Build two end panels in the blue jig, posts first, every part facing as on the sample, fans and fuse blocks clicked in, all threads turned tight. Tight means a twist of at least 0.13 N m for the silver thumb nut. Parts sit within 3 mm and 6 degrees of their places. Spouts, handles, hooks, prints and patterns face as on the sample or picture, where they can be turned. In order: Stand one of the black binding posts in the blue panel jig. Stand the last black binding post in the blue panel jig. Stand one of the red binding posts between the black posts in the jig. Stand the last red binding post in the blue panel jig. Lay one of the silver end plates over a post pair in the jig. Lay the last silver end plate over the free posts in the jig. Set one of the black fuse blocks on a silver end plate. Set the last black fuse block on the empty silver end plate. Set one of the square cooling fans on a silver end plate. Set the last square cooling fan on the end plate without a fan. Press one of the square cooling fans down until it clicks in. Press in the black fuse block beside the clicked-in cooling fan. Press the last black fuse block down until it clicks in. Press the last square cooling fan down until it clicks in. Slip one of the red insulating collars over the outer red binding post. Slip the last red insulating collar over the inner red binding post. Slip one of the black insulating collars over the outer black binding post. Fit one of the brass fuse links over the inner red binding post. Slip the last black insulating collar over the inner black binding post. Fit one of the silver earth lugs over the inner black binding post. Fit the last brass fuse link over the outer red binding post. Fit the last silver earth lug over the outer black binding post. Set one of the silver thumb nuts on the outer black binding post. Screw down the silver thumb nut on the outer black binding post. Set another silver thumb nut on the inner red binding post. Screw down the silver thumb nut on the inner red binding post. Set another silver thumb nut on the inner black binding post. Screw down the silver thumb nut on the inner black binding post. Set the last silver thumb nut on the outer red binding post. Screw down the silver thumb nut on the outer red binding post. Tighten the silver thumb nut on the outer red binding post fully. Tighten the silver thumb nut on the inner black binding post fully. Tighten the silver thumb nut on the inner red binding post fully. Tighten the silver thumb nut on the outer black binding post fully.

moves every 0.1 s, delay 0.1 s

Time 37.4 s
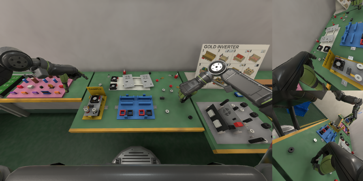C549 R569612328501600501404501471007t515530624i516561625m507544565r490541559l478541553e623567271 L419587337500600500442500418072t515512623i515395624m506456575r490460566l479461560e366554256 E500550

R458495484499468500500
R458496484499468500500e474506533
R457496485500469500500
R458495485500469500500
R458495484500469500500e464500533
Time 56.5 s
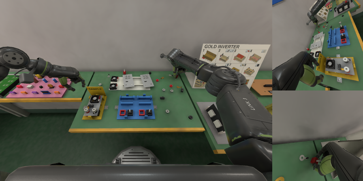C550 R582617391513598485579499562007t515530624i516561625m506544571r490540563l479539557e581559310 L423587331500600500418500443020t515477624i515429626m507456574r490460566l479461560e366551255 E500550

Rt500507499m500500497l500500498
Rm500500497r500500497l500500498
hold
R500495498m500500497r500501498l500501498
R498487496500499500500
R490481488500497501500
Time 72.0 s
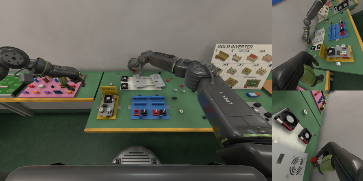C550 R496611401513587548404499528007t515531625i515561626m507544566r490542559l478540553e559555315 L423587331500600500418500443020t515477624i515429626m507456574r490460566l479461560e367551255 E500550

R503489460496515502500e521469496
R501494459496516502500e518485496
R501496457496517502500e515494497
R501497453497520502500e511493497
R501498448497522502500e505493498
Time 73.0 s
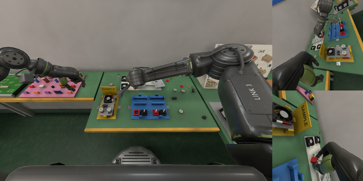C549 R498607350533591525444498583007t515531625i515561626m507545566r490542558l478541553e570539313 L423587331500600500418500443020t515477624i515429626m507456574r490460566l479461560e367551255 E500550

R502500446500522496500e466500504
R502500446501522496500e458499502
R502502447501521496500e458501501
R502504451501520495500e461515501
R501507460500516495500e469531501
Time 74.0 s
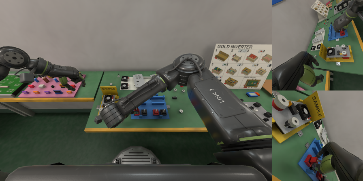C549 R499611312549587505494498600007t515531625i515561626m507545566r490542558l478541553e544548315 L423587331500600500418500443020t515477624i515429626m507456574r490460566l479461560e367552256 E500550

hold
hold
R501500499500502500500
R501501499500504500500
R501503499e495499499
R501505499e498501500
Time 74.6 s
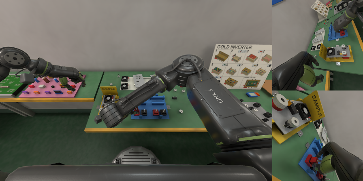C549 R499612312550587503496498600007t515531625i515561626m507545566r490542558l478541553e543549315 L423587331500600500418500443020t515477624i515429626m507456574r490460566l479461560e367551256 E500550

R501507499500500500500e498506500
R501507499e499508500
R501504499e500507500
Re499502500
hold
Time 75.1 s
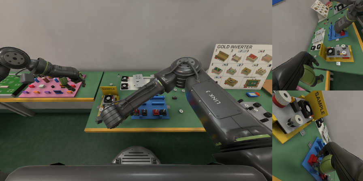C549 R499615312550587503497498600007t515531625i515561626m507545566r490542558l478541553e543551315 L423587331500600500418500443020t515477624i515429626m507456574r490460566l479461560e367551256 E500550

hold
Rt501508498i501493498
Rt500503499i500498499
Rt500499500i500501500
Rt500497500i500503500
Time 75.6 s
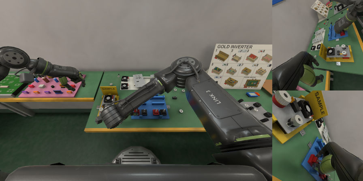C549 R499615312550587503497498600008t515530625i515562626m507545566r490542558l478541553e543550315 L423587331500600500418500443020t515477624i515429626m507456574r490460566l479461560e367551256 E500550

Rt500495500i499505500
Rt500484499i499517499m500499503r500500502l500500502
Rt501474499i500527499m500499505r500500504
Rt500469499i500531499m500501504r500499504l501498503
Rt500479500m500500505r500500503l501498503
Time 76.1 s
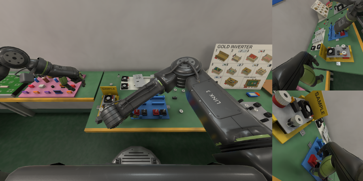C549 R499615312550587503497498600038t515511625i515583626m507544569r490542561l478541555e543550315 L423587331500600500418500443020t515477624i515429626m507456574r490460566l479461560e367551256 E500550

Rm500499504r500500502l501499504
Rr500500502l500500503
Ri500507499r500500502
Rl500500501
Ri501508499m499500501r500499501
R501497501i501509498r500499501
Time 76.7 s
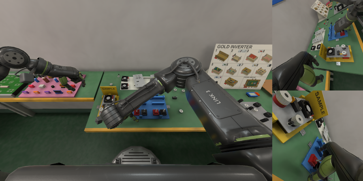C549 R499615312550587503497499600059t515495625i515594626m507543574r490541565l479539559e543551315 L423587331500600500418500443020t515477624i515429626m507456574r490460566l479461560e367551256 E500550

R501488502i501510498
R503478505499498501500e506480500
R509474515495491503500i499511497r500500501e525462500
R516476524491484505500i499501499e547462499
R522483530489480507500i499496501e562476495
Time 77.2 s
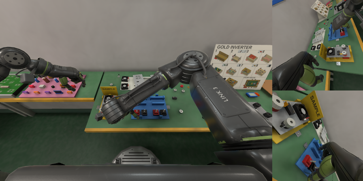C549 R501608315548588502492502600064t515495625i516604624m506543574r490540566l479539559e548542315 L423587331500600500418500443020t515477624i515429626m507456574r490460566l479461560e367551256 E500550

R523490533489477508500i500495501e569492491
R523495534489476508500e569507487
R523497534490475507500
R524498535490475507500
R523499535491475508500
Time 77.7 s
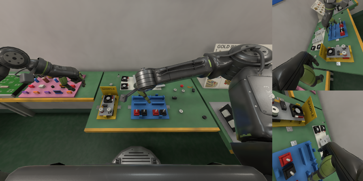C549 R512603333536593502451517585059t515495625i515594627m506543574r490540566l479539559e582539309 L423587331500600500418500443020t515477624i515429626m507456574r490460566l479461560e367551255 E500550

R523499534492474509500
R524499535493474508500
R524498535494474508500
R523499535495474508500
R523499535496473508500
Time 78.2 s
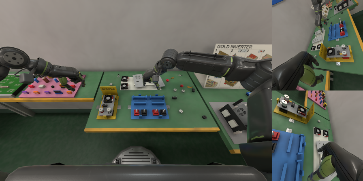C549 R525603354519598501413517546059t515495625i515594627m506543574r490540566l479539559e599547301 L423587331500600500418500443020t515477624i515429626m507456574r490460566l479461560e366551255 E500550

R523500535497473508500
R522501533498474508500
R521502531498476507500
R518505526499480506500
R514508521500483505500
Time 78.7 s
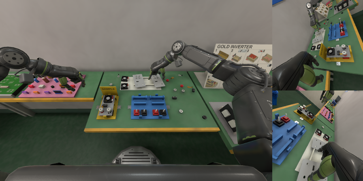C550 R535604370506600501400506505059t515495625i515594627m506543574r490540566l479539559e591554306 L423587331500600500418500443020t515477624i515429626m507456574r490460566l479461560e366551255 E500550

R513510518500486503500
R509512511500491502500
R505512505501496501500
R504508501501498500500
hold
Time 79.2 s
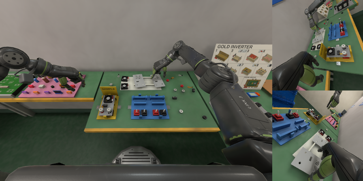C550 R540610378499600500401499484059t515495625i515594627m506543574r490540566l479539559e574558312 L423587331500600500418500443020t515477624i515429626m507456574r490460566l479461560e367551255 E500550

R501499499
hold
hold
R502509499
R502519499
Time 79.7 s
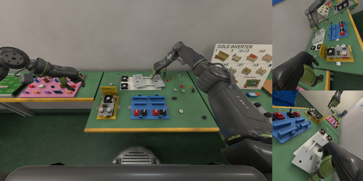C550 R540611378500600501401500483059t515495625i515594627m506543574r490540566l479539559e573558313 L423587331500600500418500443020t515477624i515429626m507456574r490460566l479461560e367551255 E500550

R501520498
R501513499
R501506499
hold
R501499498
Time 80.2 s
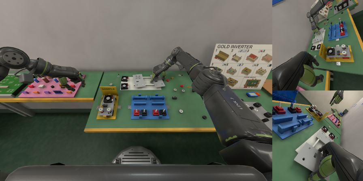C550 R541619378500600501401500483059t515495625i515594627m506543574r490540566l479539559e570562313 L423587331500600500418500443020t515477624i515429626m507456574r490460566l479461560e367551255 E500550

hold
hold
Rt500504500i500503499
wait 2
Rt500503499i500504498
Rt500503499
Rt500504500
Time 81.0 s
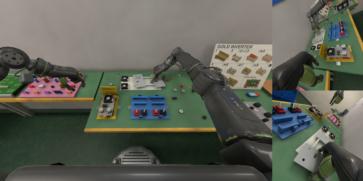C550 R541619378500600501401500483054t515499625i515593627m506543574r490540566l479539559e570562313 L423587331500600500418500443020t515477624i515429626m507456574r490460566l479461560e367551255 E500550

Rt500506500i500509498
Rt500507501
Rt500504500i500504499m500500499r500500499
Rt500502500i500499500m501500498r500500498l500500498
Rm501500497r500500497
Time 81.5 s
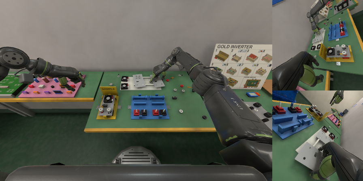C550 R541619378500600501401500483050t515507625i515600626m506543574r490540566l479539559e570562313 L423587331500600500418500443020t515477624i515429626m507456574r490460566l479461560e366551255 E500550

Rt500501500
Rt500502500m500500498l500501499
Rr500500499
hold
Ri499503499l501500499
hold
Rt500502500i500502499
Rt500501500i501500500l500500501
Rt500499500i501501500l499500501
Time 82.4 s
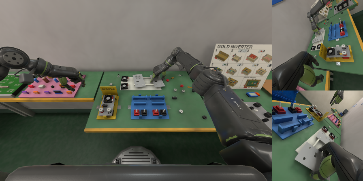C550 R541619378500600501401500483049t515506624i515596627m506543571r490540563l479540556e570562313 L423587331500600500418500443020t515477624i515429626m507456574r490460566l479461560e367551255 E500550

Rt500497500i500503499
Rt500497500
Ri500503499
hold
Ri500505499
hold
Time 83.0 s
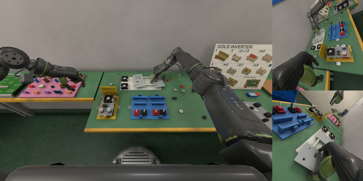C550 R541619378500600501401500483052t515503624i516595627m506543571r490540563l478540557e570562313 L423587331500600500418500443020t515477624i515429626m507456574r490460566l479461560e367551255 E500550

Rt500496500i500504499m500500501r500500501
Rt500492500i500501500m500500502r500500502l501500501
Rt500493500i499498500m500500503
Rr500500502l501500501
Ri500500499l500500501
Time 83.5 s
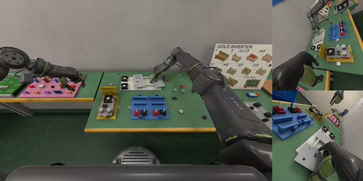C550 R541619378500600501401500483060t515495624i515598626m506543573r490540564l479540558e570562313 L423587331500600500418500443020t515477624i515429626m507456574r490460566l479461560e367551255 E500550

R500497499
R501491499
R501484499i500501500l500499501
R501483498
R500486498
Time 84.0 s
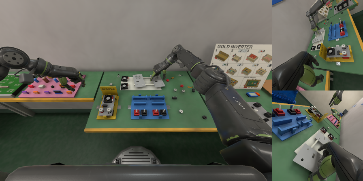C550 R541615379500600501401500483061t515495624i515599625m506543574r490540565l478539559e571561313 L423587331500600500418500443020t515477624i515429626m507456574r490460566l479461560e367551255 E500550

R501491498
hold
hold
hold
R500497499
R500496498
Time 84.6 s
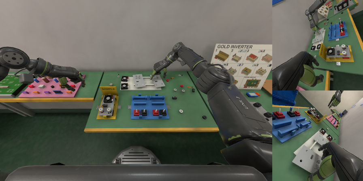C550 R541612378500600501401500483061t515495624i515599625m506543574r490540565l478539560e573559313 L423587331500600500418500443020t515477624i515429626m507456574r490460566l479461560e366551255 E500550

R500496498500499500500
hold
hold
hold
R501510499
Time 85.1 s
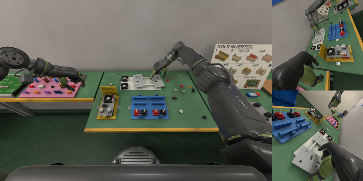C550 R540611378500600501402500482061t515495624i515599625m506543574r490540565l478539560e572559313 L423587331500600500418500443020t515477624i515429626m507456574r490460566l479461560e367551255 E500550

R501519498
R501519498
R501513499
R501507499
hold
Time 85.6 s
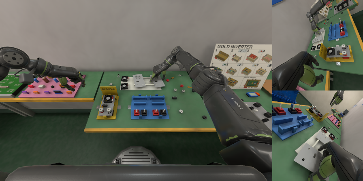C550 R540618378500600500402500482061t515495624i515599625m506543574r490540565l478539560e569562313 L423587331500600500418500443020t515477624i515429626m507456574r490460566l479461560e366551255 E500550

hold
Rt500505500i500495500
hold
Rt500505500i500495500
Rt500505500i500495500
Rt500505500i500495500
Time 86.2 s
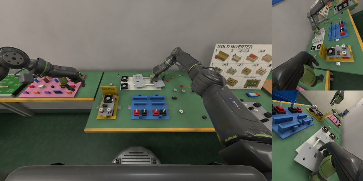C550 R541619378500600501402500482053t515500624i515593625m506543574r490540565l478539560e569563313 L423587331500600500418500443020t515477624i515429626m507456574r490460566l479461560e367551255 E500550

Rt500505500i500495500
Rt500505500i500495500
Rt500501500i500499500
Rt500501500i500498500l501500499
Rm500500499r500500499
Rl500501498
Rt500502500m500500498
hold
R501497498
R501490498e504492500
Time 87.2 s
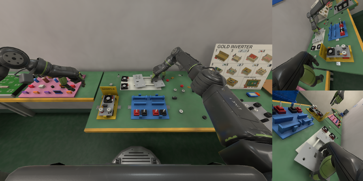C550 R541619378500600501402500482047t515504624i515588625m506543572r491540565l478540558e569563313 L423587331500600500418500443020t515477624i515429626m507456574r490460566l479461560e367551255 E500550

R501482497
R500481490500501500500
R499485481500502501500
R499487477500503501500
R498488474500503500500
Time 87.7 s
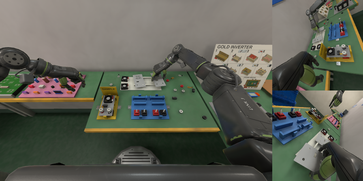C550 R540613375500600501401500484047t515504624i515588625m506543572r491540565l478540558e581560310 L423587331500600500418500443020t515477624i515429626m507456574r490460566l479461560e367551255 E500550

R496490465500503500500
R495491456500504501500e542497476
R494492449500504501500e540495474
R493493445500505501500e536495473
R493495443500505500500e533497471
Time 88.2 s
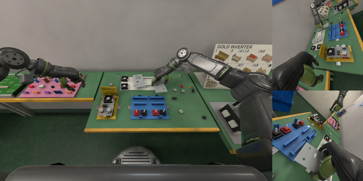C550 R537608355500600501400500491047t515504624i515588625m506543572r491540565l478540558e602558298 L423587331500600500418500443020t515477624i515429626m507456574r490460566l479461560e366551255 E500550

R493496443500505500500e528497472
R494499448499505501500e523496475
R495502455499504501500e518497479
R497505469
R498506483500501500500
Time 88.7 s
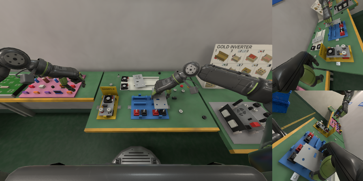C549 R533608326500600502400500501047t515504624i515588625m506543572r491540565l478540558e617556283 L423587331500600500418500443020t515477624i515429626m507456574r490460566l479461560e366551255 E500550

R499506493
hold
R500499499
hold
hold
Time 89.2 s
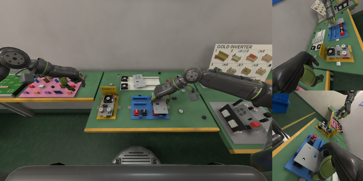C549 R533610324500600501400500502047t515504624i515588625m506543572r491540565l478540558e618556282 L423587331500600500418500443020t515477624i515429626m507456574r490460566l479461560e366551255 E500550

R501499499498500500500
R501500500495500500500
R501500500496500499500
R501499500
R501501500
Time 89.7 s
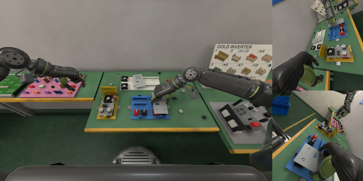C549 R533610324500600497400500501047t515504624i515588625m506543572r491540565l478540558e617557284 L423587331500600500418500443020t515477624i515429626m507456574r490460566l479461560e366551255 E500550

R500504499
R500508499
R501510499
R501511499
R501509499
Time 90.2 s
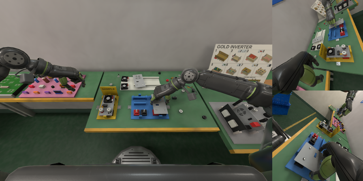C549 R533614324501600497400501501047t515504624i515588625m506543572r491540565l478540558e616558284 L423587331500600500418500443020t515477624i515429626m507456574r490460566l479461560e366551255 E500550

R500504499
hold
R500499499
hold
hold
hold
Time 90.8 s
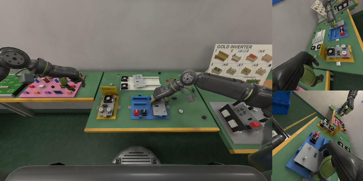C549 R533616324501600497400501501047t515504624i515588625m506543572r491540565l478540558e616559284 L423587331500600500418500443020t515477624i515429626m507456574r490460566l479461560e366551255 E500550

Rt499501500i500499500 L510500504500501500500t500509500i500491500
Rt500501500i500499500 L520501511500503500500t500521500i500479500
Rt500498500i500502500 L532502518500505500500t500526500i500474500
R501497499t500496500i500504500 L541503523500506500500i500481499
R501488499t500492500i500509500 L548504526501507500500
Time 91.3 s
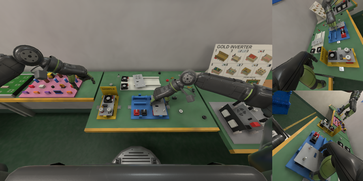C549 R533616324501600497400501501049t515503624i515590625m506543572r491540565l478540558e616559284 L433588337500600499415500447053t515499625i515406626m507456574r490460566l479461560e369553264 E500550

R504479500500501500500m500500501r500500501l500500501 L549503526501508500500
R517472503501507500500t500496500i500504500m500500502 L549503526501508500500e531502548
R532469506501513500500 L549503527501507500500e534502545
R543470507501517500500l501500501 L549503527501507500500e537502542
R547471508501520500500l501499501 L549504527500508500500e541501540
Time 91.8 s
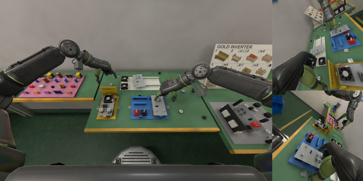C550 R542604325500600498401501514060t515496624i515597625m506543573r491540565l478540559e621555278 L459591352500600499408500460061t515505624i515401625m507456574r490460566l479461560e384556289 E500550

R548474509501521500500t500501500m500500501 L549504527500508500500
R548474510501520500500 L548503527501507500500
R546476509501519500500 L548505527501507500500
R540478508501517500500 L547508526501507500500
R530483505501513499500 L545514526501507500500
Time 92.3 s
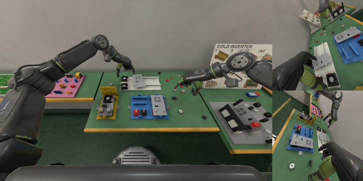C550 R567590330499600500413499549058t515497624i515597625m506543574r491540566l479539560e629550259 L485594367500600499404499473061t515505624i515401625m507456574r490460566l479461560e408556308 E500550

R519488503501508499500 L541520524501507500500
R508494501500504499500 L533528519501505499500
R501497500 L523534513501503499500
L510530507
L502520502501501500500e510507500
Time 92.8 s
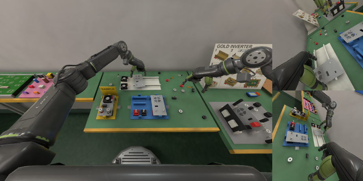C550 R575586332500600500419500558058t515497624i515597625m506543574r491540566l479539560e630549254 L503608377500600499401500483061t515505624i515401625m507456574r490460566l479461560e435561315 E500550

L499509500e503500500
Le502500500
hold
hold
hold
hold
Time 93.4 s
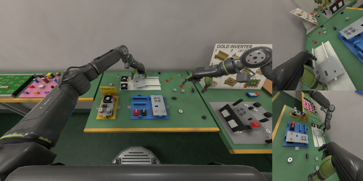C550 R575586332500600500419500558058t515497624i515597625m506543574r491540566l479539560e630549254 L504612377500600500401500483061t515505624i515401625m507456574r490460566l479461560e438563315 E500550

R498499499 L498499499
R497499500 L496498499
hold
hold
hold
L499509499
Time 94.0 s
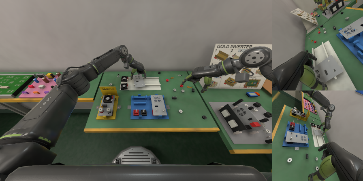C550 R574587332500600500419500558058t515497624i515597625m506543574r491540566l479539560e630549255 L503612377500600500401500483061t515505624i515401625m507456574r490460566l479461560e437563315 E500550

L499518499
L500519499
L500513499
L499507499
hold
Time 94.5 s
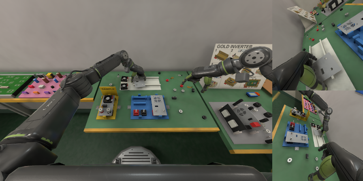C550 R574587332500600500419500558058t515497624i515597625m506543574r491540566l479539560e630549255 L503620377500600499401500483061t515505624i515401625m507456574r490460566l479461560e438567314 E500550

hold
hold
Lt500495500i500506500
hold
Li500506500
Lt500496500i500506500
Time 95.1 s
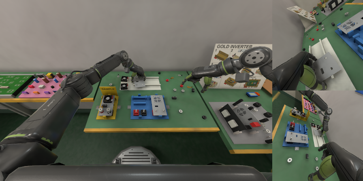C550 R574587332500600500419500558058t515497624i515597625m506543574r491540566l479539560e630549255 L503620378500600500401500483053t515500624i515408625m507456574r490460566l479461560e439567314 E500550

Lt500496500i500506500
Lt500496500i500506500
Lt500499500i500501500
Lt500498500i500503500r500500499l500500499
Lm500500498r500500498l500499498
Lt500497500i500504500r500500497
Lt500496500m500500497l500499498
Lr500500498
Lt500497500
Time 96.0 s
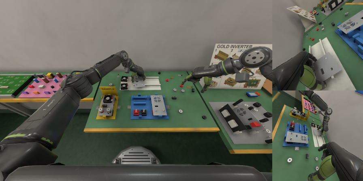C550 R574587332500600500419500558058t515497624i515597625m506543574r491540566l479539560e630549255 L503620378500600500401500483048t515497624i515413625m507456571r490460563l478460557e439567314 E500550

L499494498
L499486497
L500480488
L500481472500502500500
L500484457500504500500e464497495
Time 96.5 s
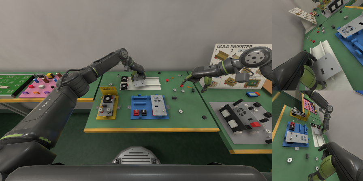C550 R574587332500600500419500558058t515497624i515597625m506543574r491540566l479539560e630549254 L503615374500600500401500484048t515497624i515413625m507456570r490460563l478460557e435566314 E500550

L500487448500505500500e463496493
L500489445499505500500e468497492
L500491444499505500500e473497492
L501493444499505500500
R499499499 L501493445499505500500
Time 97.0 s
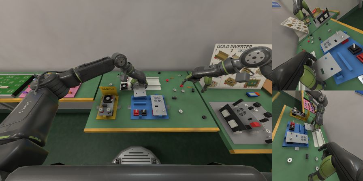C550 R574586332500600500419500558058t515497624i515597625m506543574r491540566l479539560e630549255 L504609347499600500400499493048t515497624i515413625m507456570r490460563l478460557e417564310 E500550

L501495448499505500500
L500498454500505500500
L500502465
L500506479499502500500
L500506491
